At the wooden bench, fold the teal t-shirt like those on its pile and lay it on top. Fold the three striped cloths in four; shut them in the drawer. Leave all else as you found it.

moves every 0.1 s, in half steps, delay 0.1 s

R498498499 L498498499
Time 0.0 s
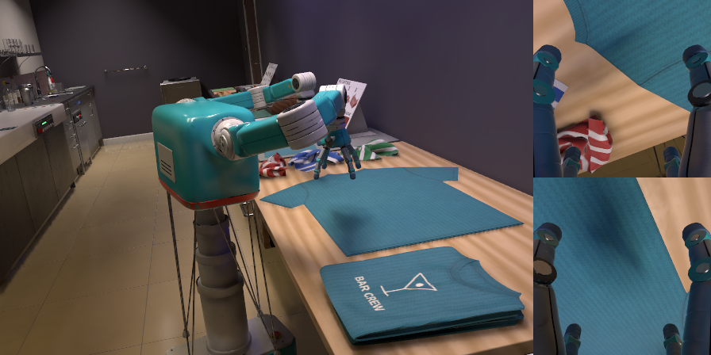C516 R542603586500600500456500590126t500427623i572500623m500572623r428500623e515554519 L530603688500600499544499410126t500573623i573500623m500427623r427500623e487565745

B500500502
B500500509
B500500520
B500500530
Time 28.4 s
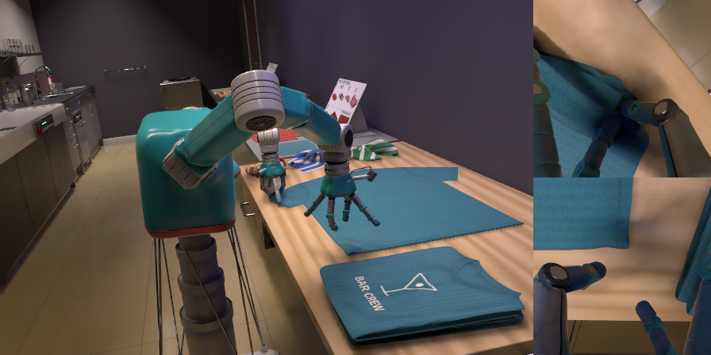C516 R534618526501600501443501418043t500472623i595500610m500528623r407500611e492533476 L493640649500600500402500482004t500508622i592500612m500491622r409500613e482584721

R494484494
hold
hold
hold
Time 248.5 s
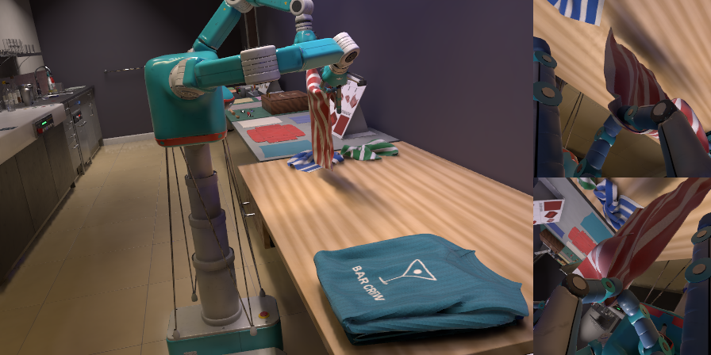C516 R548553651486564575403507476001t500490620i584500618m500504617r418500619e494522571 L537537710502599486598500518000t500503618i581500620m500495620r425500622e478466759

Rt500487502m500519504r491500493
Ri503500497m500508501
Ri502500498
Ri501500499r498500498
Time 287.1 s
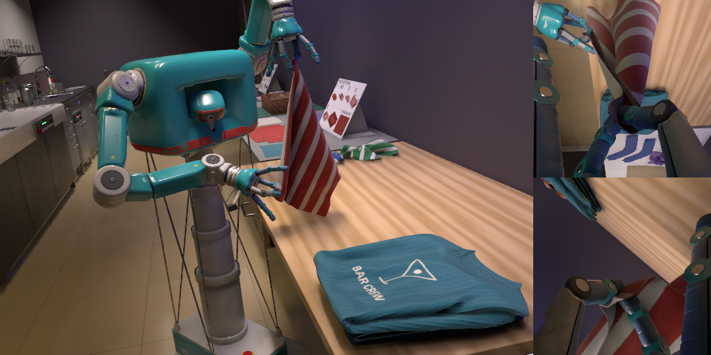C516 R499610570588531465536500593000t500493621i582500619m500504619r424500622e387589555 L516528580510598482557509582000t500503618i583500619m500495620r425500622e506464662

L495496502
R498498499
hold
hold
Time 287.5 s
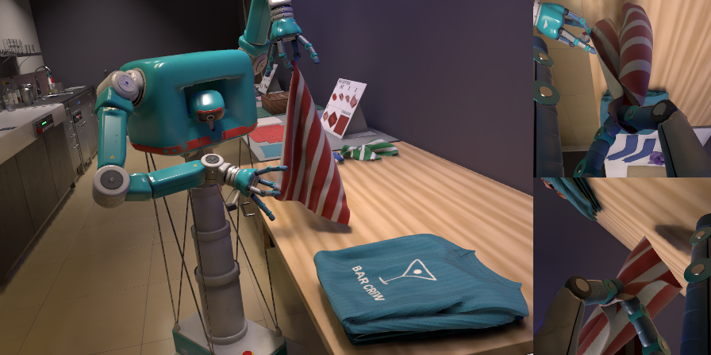C516 R499610570589531465536500593000t500493621i582500619m500504619r424500622e386589555 L516527580511598482557509582000t500503618i583500619m500495620r425500622e505464662

hold
hold
R499498502 L499496502
hold
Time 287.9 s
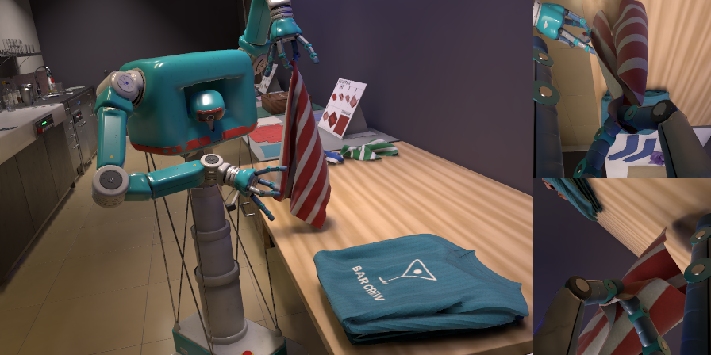C516 R498610570588531465537500593000t500493621i582500619m500504619r424500622e386589555 L515527580510598482557509582000t500503618i583500619m500495620r425500622e505464662

hold
R501498503 L501496503
hold
hold
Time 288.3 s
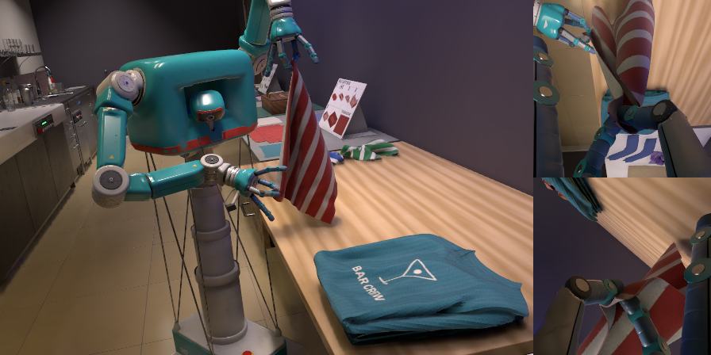C516 R498610570588531465537500593000t500493621i583500619m500504619r424500622e386589556 L515527580510598482557509581000t500503618i583500619m500495620r425500622e505464662

hold
hold
hold
hold
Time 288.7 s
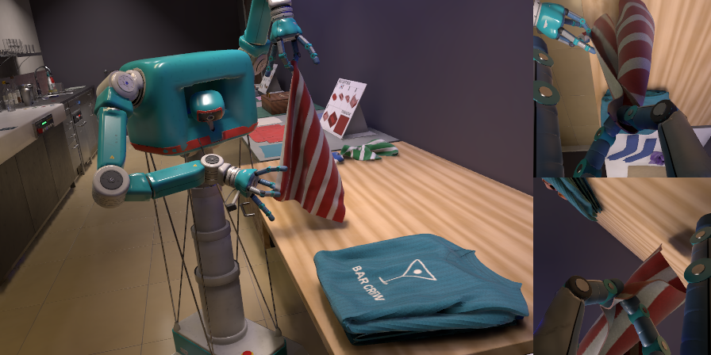C516 R498610570588531465537500593000t500493621i583500619m500504619r424500622e386589556 L516527580510598482557509581000t500503618i583500619m500495620r425500622e506464662

hold
hold
hold
hold
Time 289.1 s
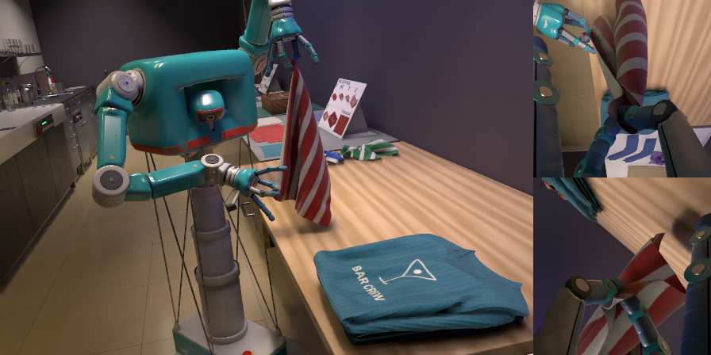C516 R499610570588531465537500593000t500493621i583500619m500504619r424500622e386589556 L516527580510598482557509581000t500503618i583500619m500495620r425500622e506464662

hold
hold
hold
hold
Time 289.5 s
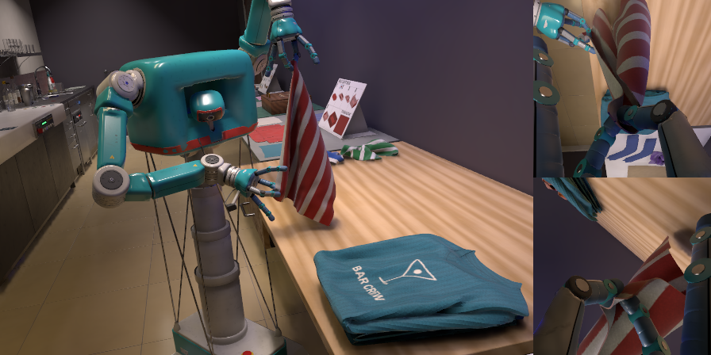C516 R499610570588531465537500593000t500493621i583500619m500504619r424500622e386589556 L516527580510598482557509581000t500503618i583500619m500495620r425500622e506464662

hold
hold
hold
hold
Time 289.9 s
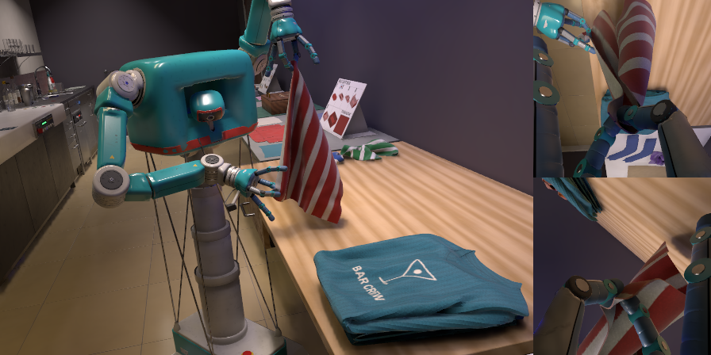C516 R499610570588531465537500593000t500493621i583500619m500504619r424500622e386589556 L516527580510598482557509581000t500503618i583500619m500495620r425500622e506464662

R492486507502496505500 L509500509502498501500
R484476514503494511500 L520502517502494501500
R481466519505490516500 L533506524504490502500
R478458525505488521500 L539510529504488505500
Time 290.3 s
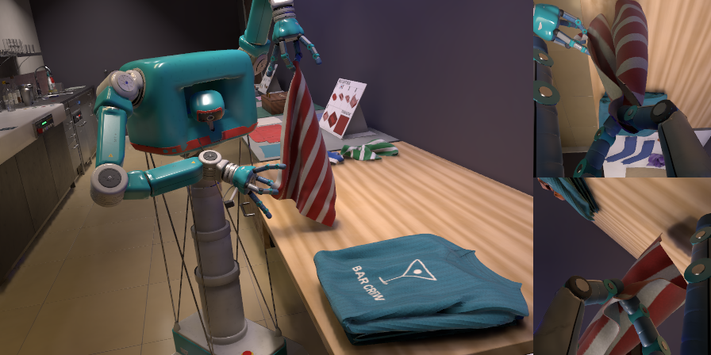C516 R497608572588535467535500594000t500493621i583500619m500504619r424500622e386587553 L518528582510598483556508583000t500503618i583500619m500495620r425500622e507463663

R474452527506486523500 L541514533504488505500
R473452529508484524500 L543516534505486503500
R475450530508484524500 L543518534505486503500
R477450531507486526500 L542518536505486503500
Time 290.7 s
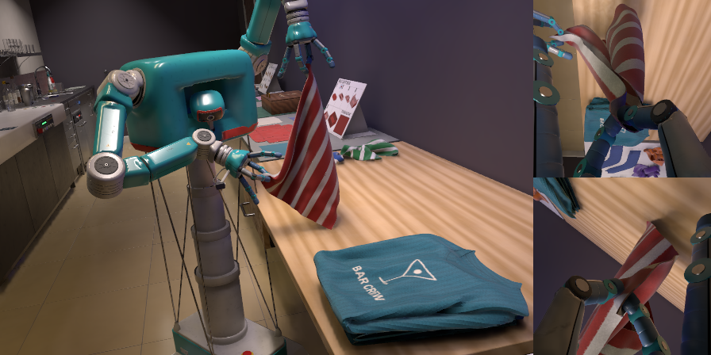C516 R491599577584550478525501597000t500493621i583500619m500504619r424500622e389578545 L527531588509599487547507588000t500503618i583500619m500495620r425500622e512463666

R479452532505486525500 L541520538504486505500
R482452534505484525500 L539522537504486505500e539508521
R486452535503484524500 L539524538505488503500e541510521
R488452536501486523500 L539526541505488503500
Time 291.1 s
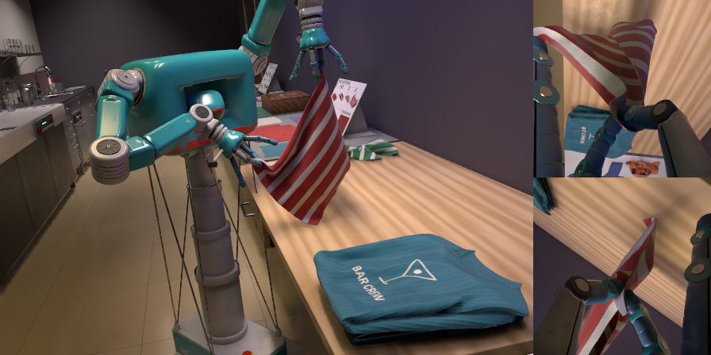C516 R486589584574566489514501599000t500493621i583500619m500504619r425500622e396566539 L536536596507599492537505593000t500503618i583500619m500495620r425500622e518464670

R488452536501486523500 L538530540503488504500
R486452535500486522500 L535530541503490504500
R488454536500488521500 L533532540504490502500
R490456536500488521500 L533534540504488502500e531512519
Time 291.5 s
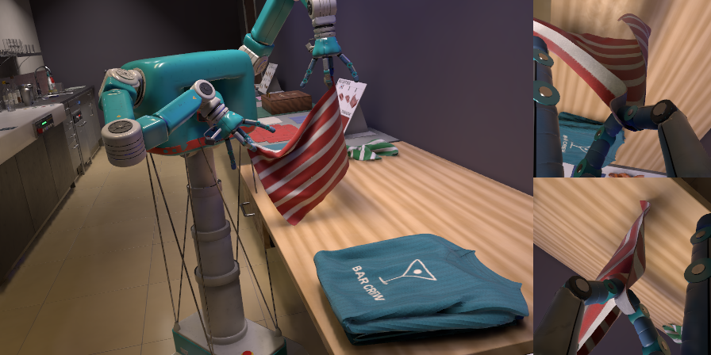C516 R483579592563578497503502600000t500493621i583500619m500504619r425500622e409556537 L544543605505600495530504595000t500503618i583500619m500495620r425500622e525465675

R491456534500486521500 L531536539503490504500e540518523
R493456535500486521500 L530536541503490504500e534516522
R492458537500488521500 L529538540504490502500
R491460534499488520500 L525538538504490502500
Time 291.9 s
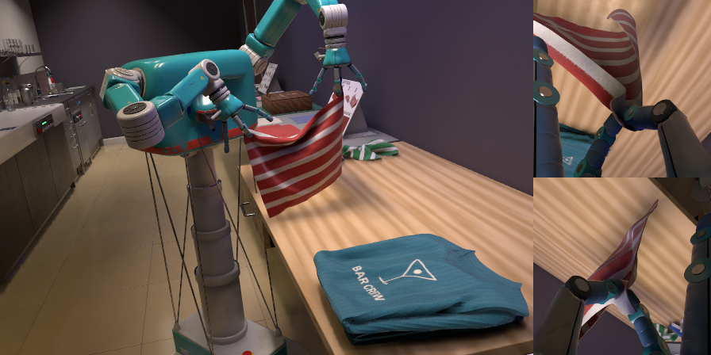C516 R481571600550587502493502600000t500493621i583500619m500504619r425500622e420546538 L552552614503600497522502598000t500503618i583500619m500495620r425500622e532468679

R492462532500488518500 L522536536503490504500
R495468527501490516500m500471472 L522532532503492504500e526516516
R498476521501492512500e522466509 L516524525502494501500e524516515
R497484514501496507500e512466504 L509514516e519512512
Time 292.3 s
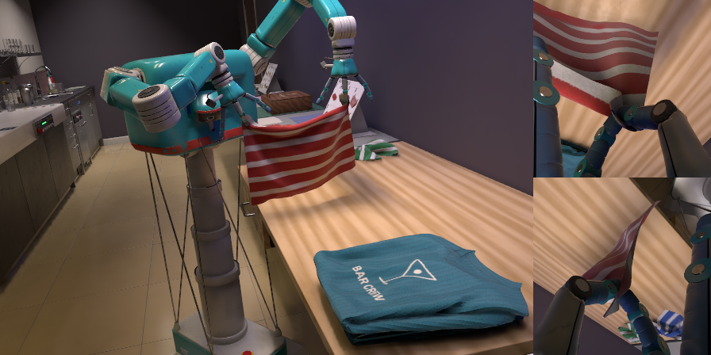C516 R479564606538592505485501599000t500493620i583500619m500503618r425500622e430538542 L557559621501600499516500599000t500503618i583500619m500495620r425500622e537471682

R496490507500498504500 L503504508500498500500
L498500504
hold
hold
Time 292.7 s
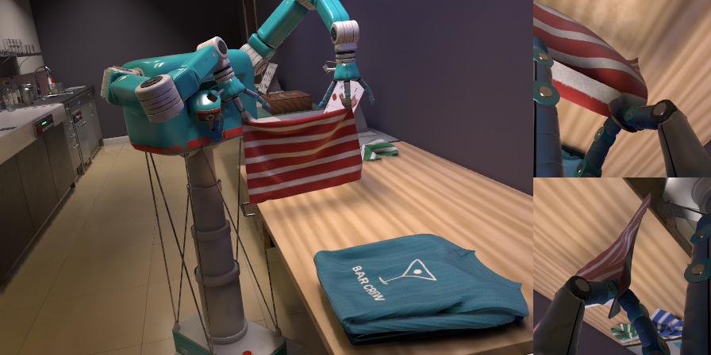C516 R478561609533594506482500598000t500493620i583500619m500503619r425500622e432534542 L559563624500600500513500599000t500503618i583500619m500495620r425500622e539473684

hold
hold
hold
hold
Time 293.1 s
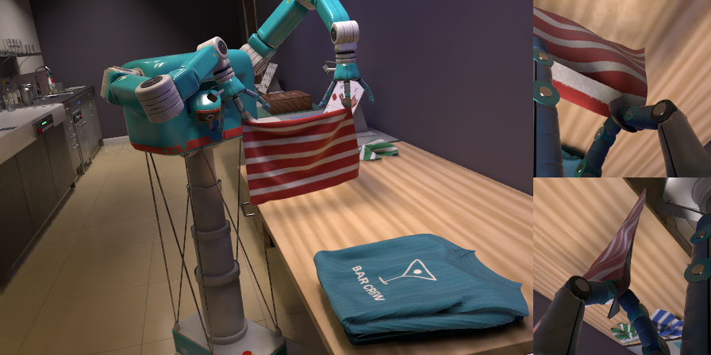C516 R479561609533594506482500598000t500493620i583500619m500503619r425500622e432534542 L559563623500600500513500599000t500503618i583500619m500495620r425500622e539473684

hold
hold
hold
hold
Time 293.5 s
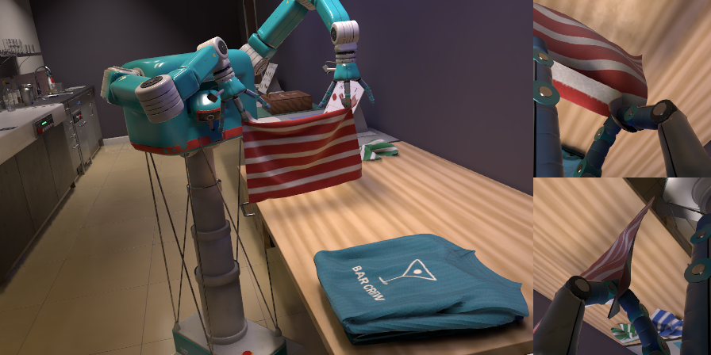C516 R479561609533594506482500598000t500493620i583500619m500503619r425500622e432534542 L559563623500600500513500599000t500503618i583500619m500495620r425500622e539473684

hold
hold
hold
hold
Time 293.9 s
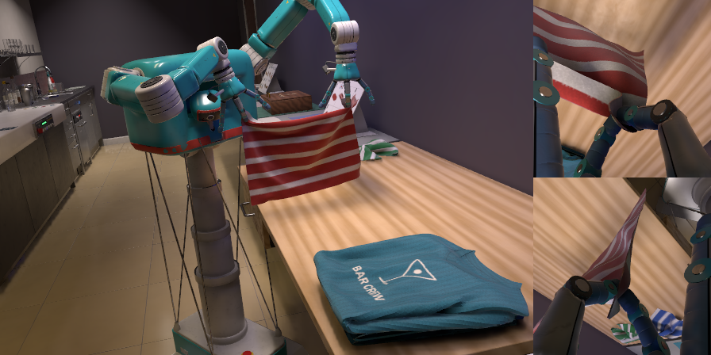C516 R479561609533594506482500598000t500493620i583500619m500503619r425500622e432534542 L559563623500600500513500599000t500503618i583500619m500495620r425500622e539473684

hold
hold
hold
hold
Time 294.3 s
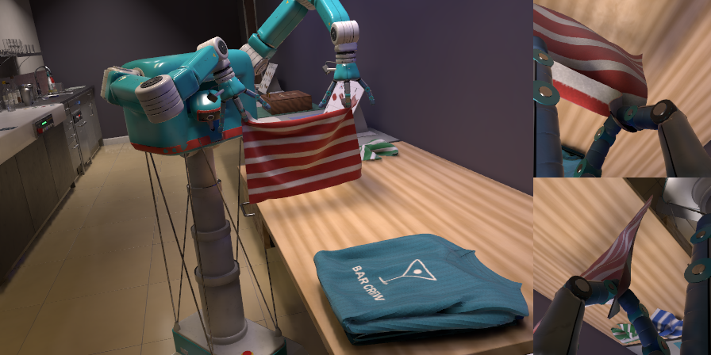C516 R479561609533594506482500598000t500493620i583500619m500503619r425500622e432534542 L559563623500600500513500599000t500503618i583500619m500495620r425500622e539473684

hold
hold
hold
L499498502
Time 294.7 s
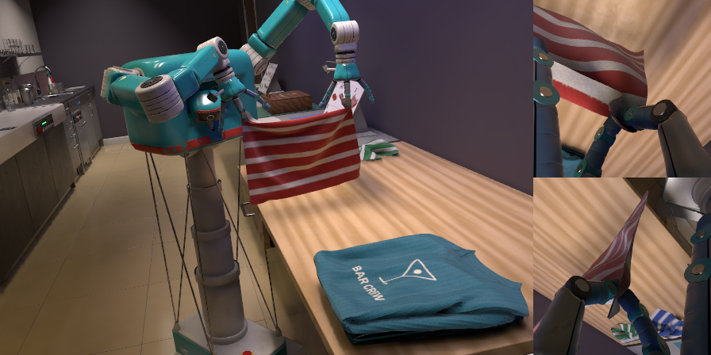C516 R479561609533594506482500598000t500493620i583500619m500503619r425500622e432534542 L559563623500600500513500599000t500503618i583500619m500495620r425500622e539473684

R500502500 L502508501
R503510499 L505520498500498500500
R506518494497500501500 L510532494498496499500
R507522490 L514540491
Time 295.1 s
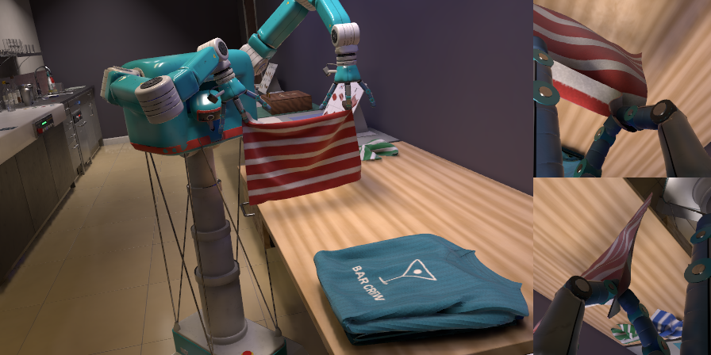C516 R479563609533594506482500598000t500493620i583500619m500503619r425500622e431535542 L559565623500600500513500599000t500503618i583500619m500495620r425500622e540474683

R508524489496502503500 L515546488498496499500
R508528484 L513548484496496500500
R507530479496500503500 L510546481496496500500
R504532475496500503500 L510544476496496498500
